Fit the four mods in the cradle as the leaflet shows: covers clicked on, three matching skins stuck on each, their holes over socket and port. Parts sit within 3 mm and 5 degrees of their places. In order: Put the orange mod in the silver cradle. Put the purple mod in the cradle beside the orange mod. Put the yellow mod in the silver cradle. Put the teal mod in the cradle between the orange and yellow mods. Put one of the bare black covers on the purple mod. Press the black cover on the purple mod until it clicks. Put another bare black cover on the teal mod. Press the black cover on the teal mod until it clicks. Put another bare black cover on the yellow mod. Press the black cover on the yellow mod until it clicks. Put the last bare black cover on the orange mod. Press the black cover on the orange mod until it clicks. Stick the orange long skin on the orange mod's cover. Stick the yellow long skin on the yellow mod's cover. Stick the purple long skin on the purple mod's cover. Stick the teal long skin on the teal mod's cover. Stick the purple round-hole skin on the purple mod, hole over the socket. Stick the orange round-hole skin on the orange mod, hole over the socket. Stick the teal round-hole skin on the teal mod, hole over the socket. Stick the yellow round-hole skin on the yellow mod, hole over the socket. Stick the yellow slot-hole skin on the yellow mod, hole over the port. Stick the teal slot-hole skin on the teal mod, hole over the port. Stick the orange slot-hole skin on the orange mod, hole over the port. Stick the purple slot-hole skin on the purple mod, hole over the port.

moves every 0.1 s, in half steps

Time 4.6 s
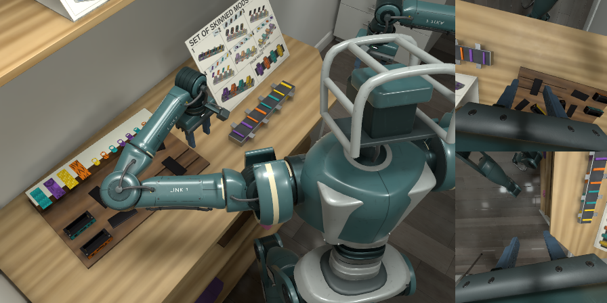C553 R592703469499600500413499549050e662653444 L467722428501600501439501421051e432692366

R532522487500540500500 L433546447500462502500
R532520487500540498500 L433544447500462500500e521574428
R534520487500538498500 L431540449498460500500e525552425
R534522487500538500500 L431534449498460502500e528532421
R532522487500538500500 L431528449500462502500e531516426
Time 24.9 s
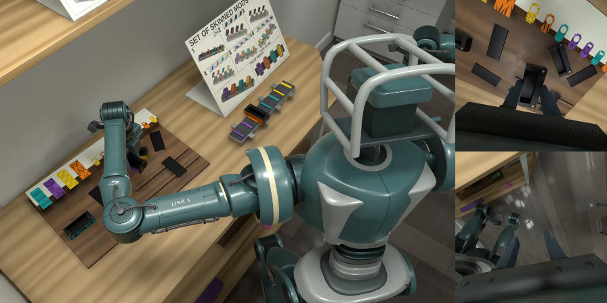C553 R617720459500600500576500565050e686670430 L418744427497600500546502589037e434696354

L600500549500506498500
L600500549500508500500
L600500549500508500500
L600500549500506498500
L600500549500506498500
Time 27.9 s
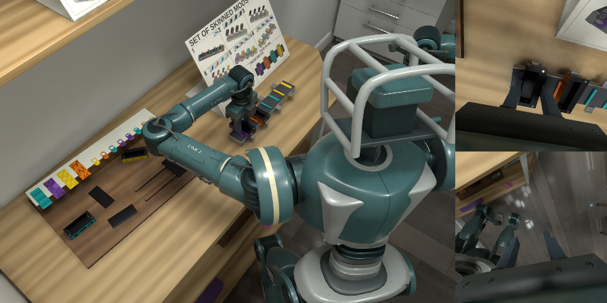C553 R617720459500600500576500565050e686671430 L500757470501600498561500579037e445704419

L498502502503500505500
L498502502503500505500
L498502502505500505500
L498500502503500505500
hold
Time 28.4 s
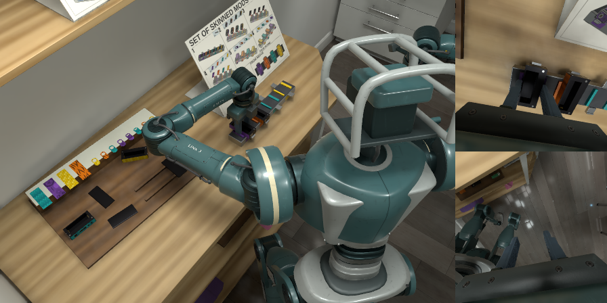C553 R617720459500600500576500565050e686671430 L500758470498600501562500579037e446704419

L498500502502500502500
hold
hold
L498500502500500500513
hold
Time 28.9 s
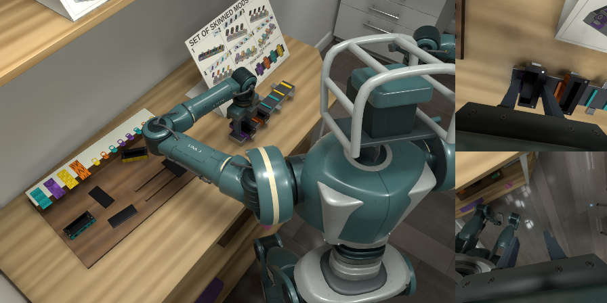C553 R617720459500600500576500566050e686671430 L500758470498600501562500579047e446704419

hold
hold
L500496500
L500476500
L496454499500498502496
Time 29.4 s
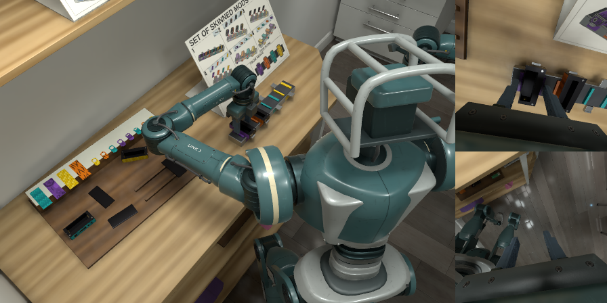C553 R617720459500600500576500566050e686671430 L500755470498600501561500579050e446704419

L477440494500492500500
L451440489500486500500
L424460480500478500500
L406484478500472500500
L397498474500470500500
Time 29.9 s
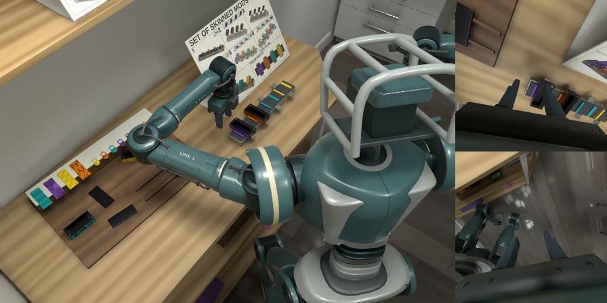C553 R617720459500600500576500566050e686671430 L482744466498600501546500589046e439699408

L395500474500470498500e467492422
L397500474500470498500
L396498476500470500500
L396500476500468500500
L397500474500468500500
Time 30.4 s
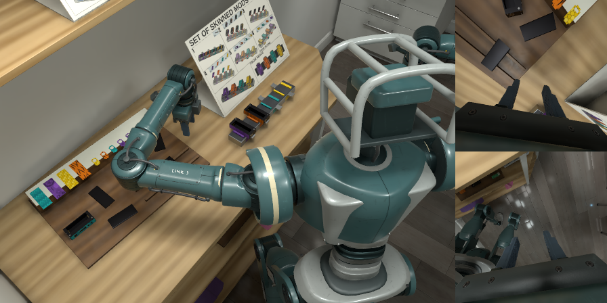C553 R617720459500600500576500565050e686671430 L454744458499600501519499598046e432698389

L395500474500470500500
L394500476500470500500
L396500476500470500500
L399502475500470500500
L404512477502472502500
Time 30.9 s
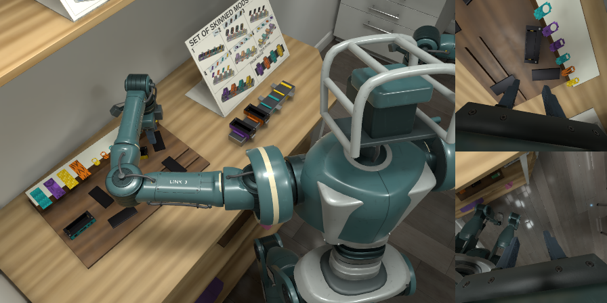C553 R617720459500600500576500565050e686671430 L426745451499600501491499600046e431698377

L416522481502476502500
L445534488500484500500
L473538492500492500500
L490526497
hold
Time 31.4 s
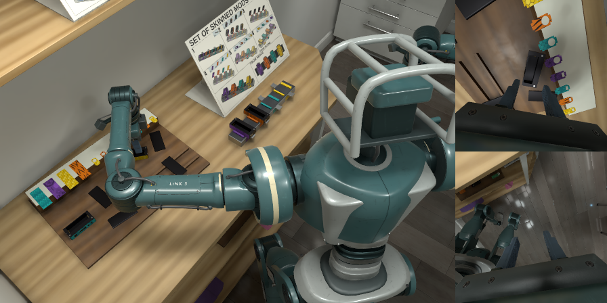C553 R617720459500600500576500565050e686671430 L416752448499600501481499598046e431699374

hold
hold
hold
L502518500498498500500
L502534500496498497500
L502542500
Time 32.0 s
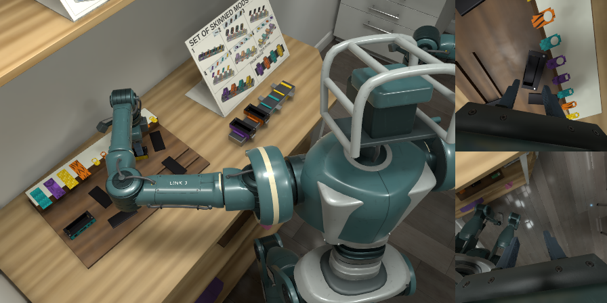C553 R617720459500600500576500565050e686671430 L416756449500600499480501598046e431700375

L502540500498500498500
L500534500
L500526500
L500514500
hold
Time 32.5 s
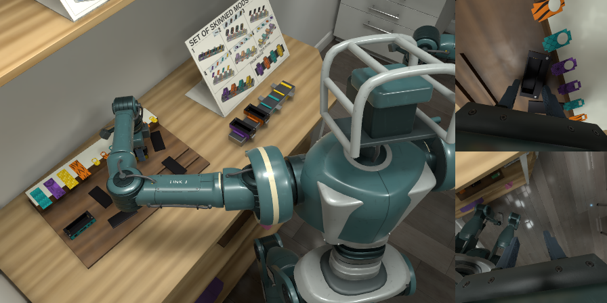C553 R617720459500600500576500566050e686671430 L416763448500600499480501598046e431701376

L500500500
L500500500500500500460
L500500500500500500460
L500500500500500500460
hold
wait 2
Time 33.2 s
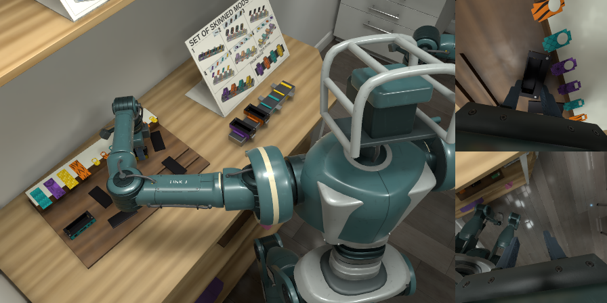C553 R617720459500600500576500565050e686671430 L416763448500600499480501598038e431701376

L507486495
L514472488
L519456483
L523446483
L533434497500504500500
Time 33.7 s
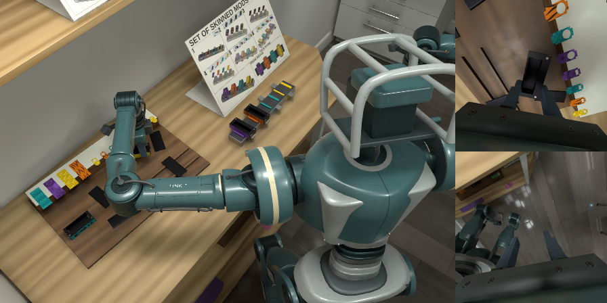C553 R617720459500600500576500565050e686671430 L421753445500600499480501598038e431699372

L547428513500508500500
L573448527498514500500
Re500500500 L594478536498518500500e500494542
L605494542500520500500e502494551
L607498542500518500500
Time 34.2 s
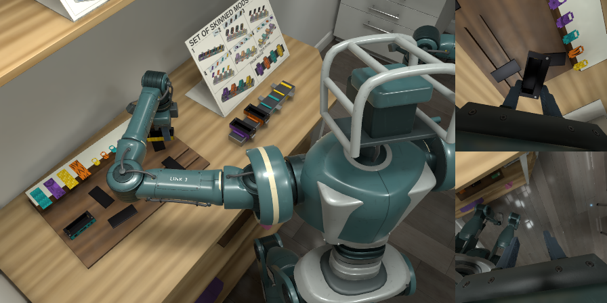C553 R617720459500600500576500565050e686670430 L443744454500600499495501600038e431698380

L605500540500518498500
L605500542500520498500
L605500542500520500500
L605500542500520500500
L603500544500518498500e528498581
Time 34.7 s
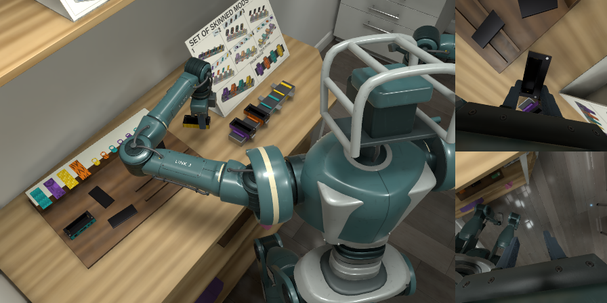C553 R617720459500600500576500566050e686670430 L471744466500600499513501599038e435699399

L602500548500518498500e536492586
L601500552500520500500e545496588
L599500553500520500500
L596500559500520500500
L594500563502522498500
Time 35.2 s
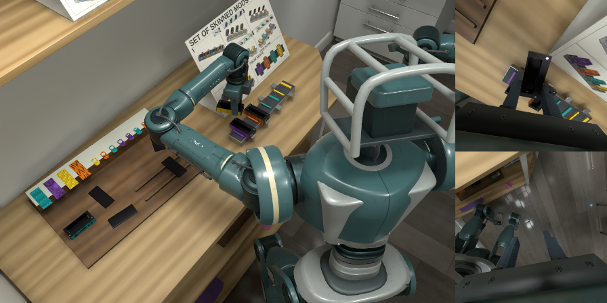C553 R617720459500600500576500566050e686670430 L498744481500600498531502595038e448698423

L593498567502522498500
L591498568502520500500
L591498568502520500500
L591500568502522500500
L591500568502522500500
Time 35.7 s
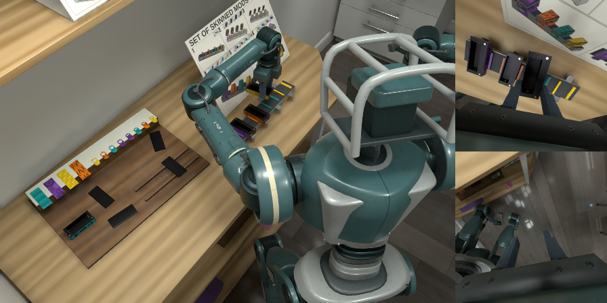C553 R617720459500600500576500566050e686670430 L523745499500600498549502587038e471698442

L591500568502522498500
L585508565502520498500
L574520558502518500500
L551534540502512500500
L525540522
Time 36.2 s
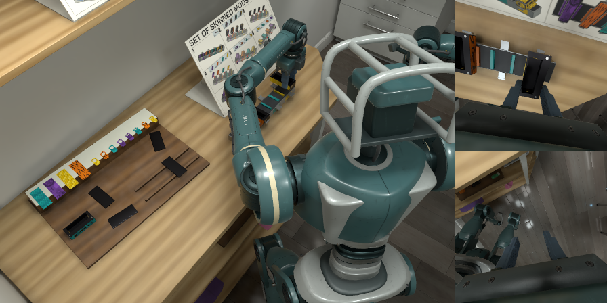C553 R617720459500600500576500565050e686670430 L542750513500600498562502579038e499698451

L504528511
hold
L500500500
hold
hold
hold
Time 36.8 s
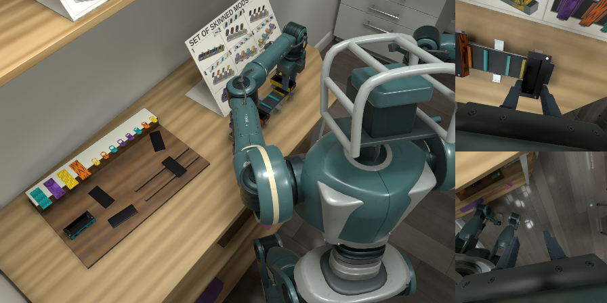C553 R617720459500600500576500566050e686670430 L542752513500600499562501579038e501700451

L500510498499502496500
L503520496497502493500
L502524498497500495500
L500518500
L498512500
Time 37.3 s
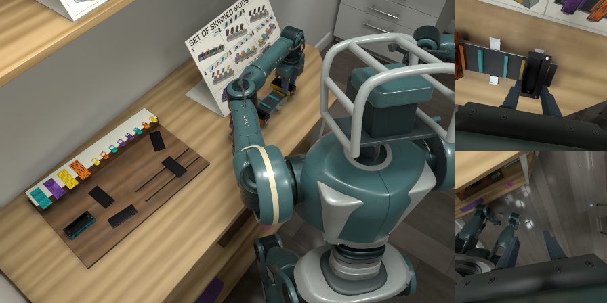C553 R617720459500600500576500565050e686670430 L542757513503600497562501579038e501702451

L496504501
hold
L500500502502500502500
L500502500503500505500
L500502500503500505500
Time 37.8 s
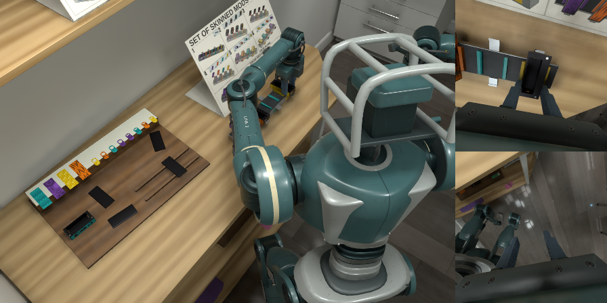C553 R617720459500600500576500565050e686670430 L542758513502600498562501579038e500703451

L500502500504500503500
L500502500504500503500
hold
L500500500
hold
hold
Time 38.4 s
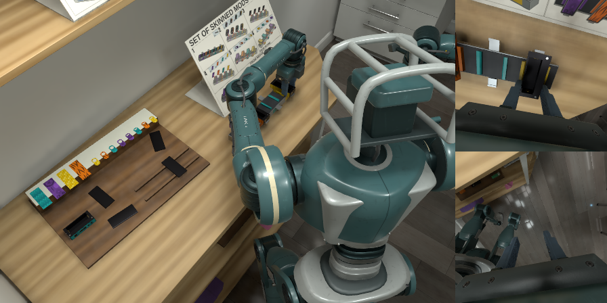C553 R617720459500600500576500565050e686670430 L542758513500600500562500578038e500703451

L500500500500500500513
hold
hold
hold
L500488500
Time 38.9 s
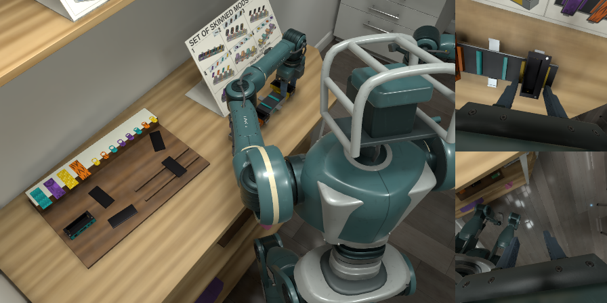C553 R617720459500600500576500566050e686670430 L542758513500600500562500579051e500703451

L500464500
L487444490500504500500
L467436475500510500500
L444450457500516500500
L426474440500520500500
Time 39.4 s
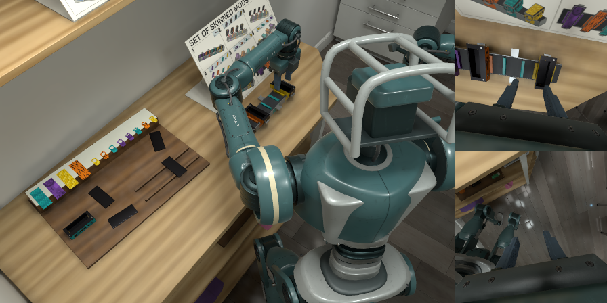C553 R617720459500600500576500565050e686670430 L534745506500600501568500573051e489697449

L415494433498524500500
L411500430498526502500
L412502428498526502500
L412502428498526500500
L409502430498526500500
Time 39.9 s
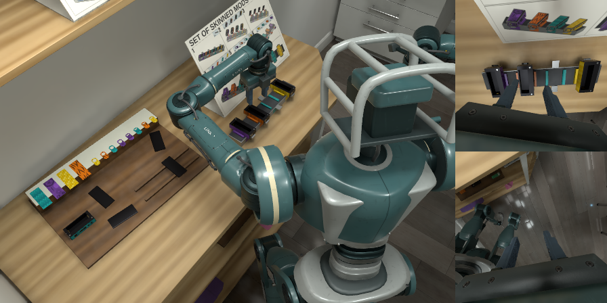C553 R617720459500600500576500565050e686670430 L510744488499600501583500555051e461698436

L411502430498526500500
L413502430498526500500
L411500430498526500500
L411500430498526500500
L411502430498526500500
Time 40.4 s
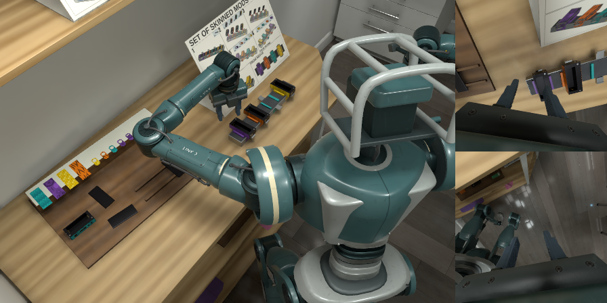C553 R617720459500600500576500565050e686670430 L487744469500600500594500534051e442699414

L413502430500526500500
L413500432500526500500
L413500432498524502500
L413500432498524502500
L413500432500526500500
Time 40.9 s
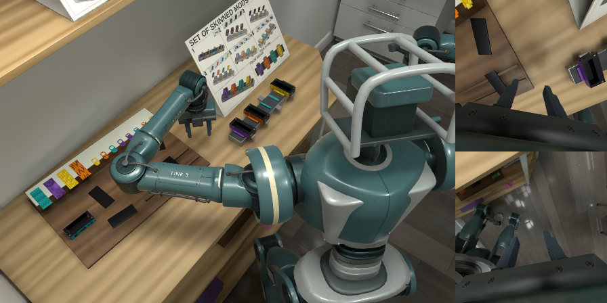C553 R617720459500600500576500565050e686670430 L463744450499600500599501511051e432699386

L413500432500526500500
L413500432500526500500
L413500432500526500500
L413500432500526500500
L411500432498526500500e514496421
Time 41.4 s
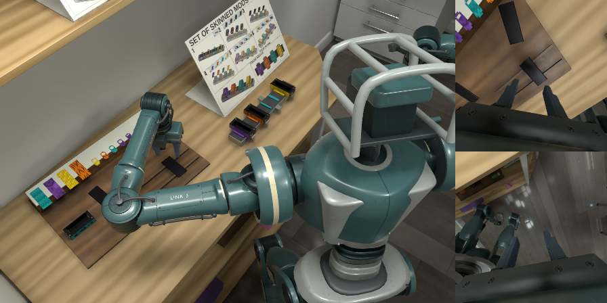C553 R617720459500600500576500565050e686670430 L440744432500600500599500486051e432696359

L411500432500526502500e517500428
L413500432500526502500e520500436
L413500434500526500500e519502444
L411500434500526500500
L411500432500526502500
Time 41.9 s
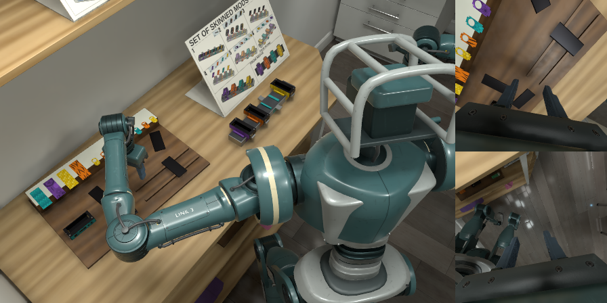C553 R617720459500600500576500566050e686671430 L416744413500600500593500463051e438697343

L411500432500526502500
L413500432500526502500
L413500432500526500500
L411500432500526500500e503504492
L411500434500526502500
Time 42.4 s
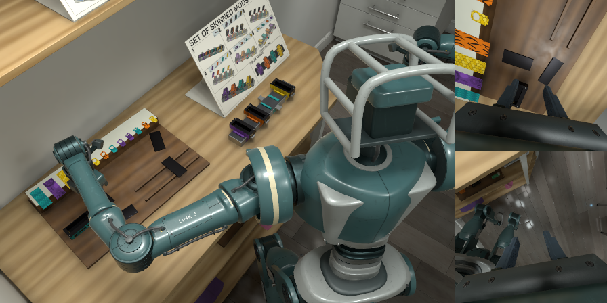C553 R617720459500600500576500565050e686671430 L393744394500600500582500443051e441696337

L418510439500524502500
L427528445500520502500
L447542460500516502500
L473548480
L490538497
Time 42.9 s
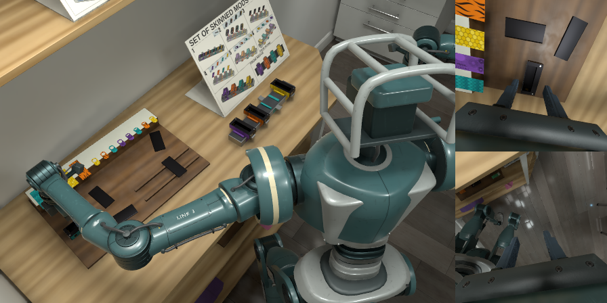C553 R617720459500600500576500565050e686671430 L379753383500600500573501432051e440696339

L498520502
hold
hold
hold
hold
L500520498
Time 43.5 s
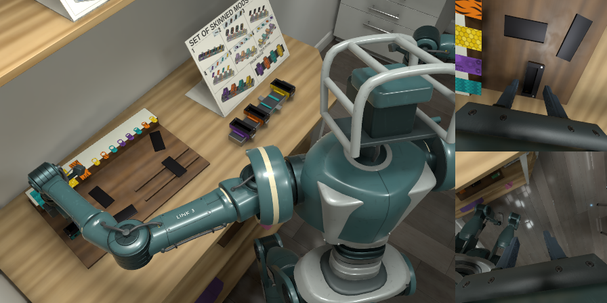C553 R617720459500600500576500565050e686670430 L379755384499600500573501432051e440696339

L503540496e501510496
L503544496
L500536498
L500520500
hold
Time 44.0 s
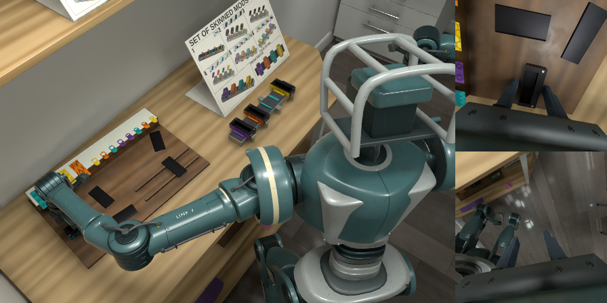C553 R617720459500600500576500565050e686671430 L379763383499600500573501432051e439697339

hold
L500500500500500502460
L500500500500500502460
L500500500500500500460
L500500500500500500462
hold
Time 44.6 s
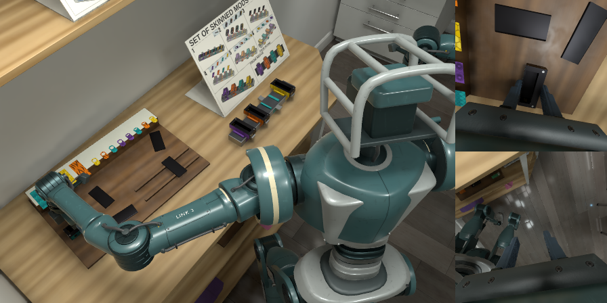C553 R617720459500600500576500565050e686671430 L379763383498600500573501432038e440697339

hold
L500480500
L502456500
L506428503
L513416510500496500500
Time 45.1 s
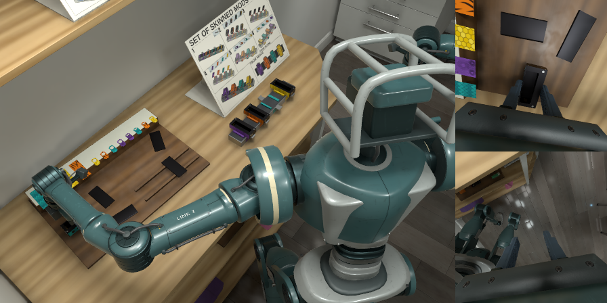C553 R617720459500600500576500565050e686671430 L380755383498600500573501432037e440696338

L538430530500488498500e503498494
L565456550498480498500e503504494
L582480563498474500500
L587494568500472500500
L587500568502472498500
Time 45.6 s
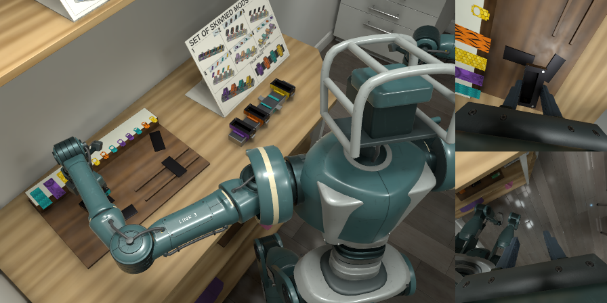C553 R617720459500600500576500565050e686671430 L396744396498600499585502447037e441695336

L587502568502472498500
L587502568500472498500e486506524
L587500568500472498500e486508528
L587500568500472498500e482504538
L587500568500472498500e481502544
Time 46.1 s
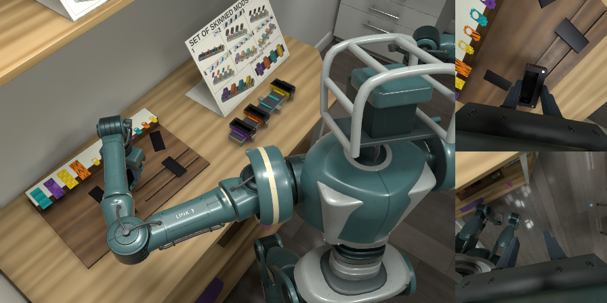C553 R617720459500600500576500566050e686671430 L419744415498600500595502470037e438696343

L585500567500472498500
L585500565500472500500
L585500565500472500500
L585500565500472500500
L585500567500472498500
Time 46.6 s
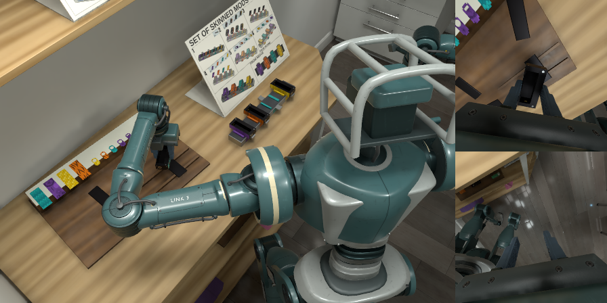C553 R617720459500600500576500565050e686671430 L442744433498600500600502495037e432697360

L585500567500472500500
L585500567500472500500
L583500567500472500500e500502597
L583498567502472500500e507498600
L585498567502472500500e515498599
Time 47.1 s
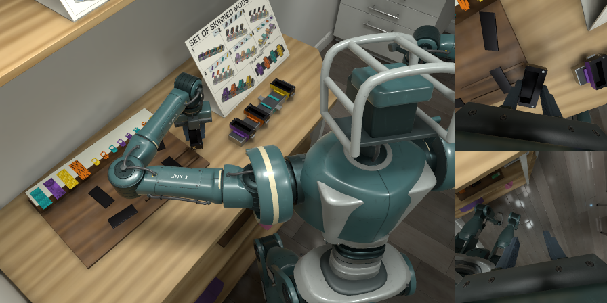C553 R617720459500600500576500566050e686670430 L464744452498600500598502521037e432698385

L585500567500472500500
L585500567500472498500
L583500565502472498500
L583498567502472500500
L585498567500472500500
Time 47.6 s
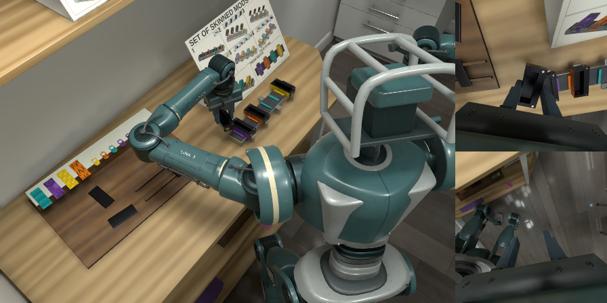C553 R617720459500600500576500566050e686670430 L487744470499600500589501546037e441699412

L585500567500472500500
L585500567502472500500
L585500567502474500500e569490577
L585498569502474500500
L583500569502472500500
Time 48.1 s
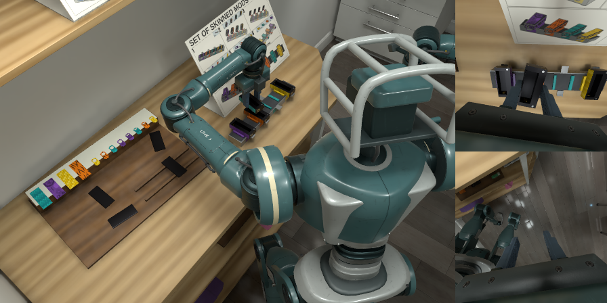C553 R617720459500600500576500565050e686671430 L510744488498600499575502567037e460698435

L577510564502474500500
L570522557502478500500
L547532537502486498500
L522538517502492498500
L505526507
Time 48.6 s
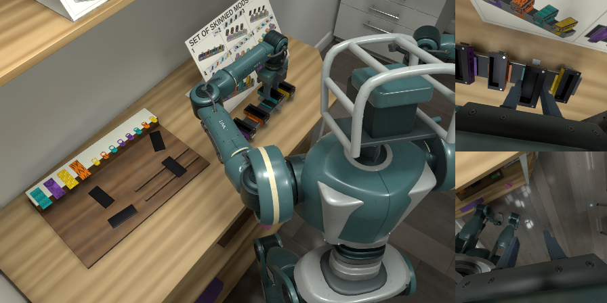C553 R617720459500600500576500566050e686671430 L525751500499600500562501579037e476700445

hold
hold
hold
L498500500
hold
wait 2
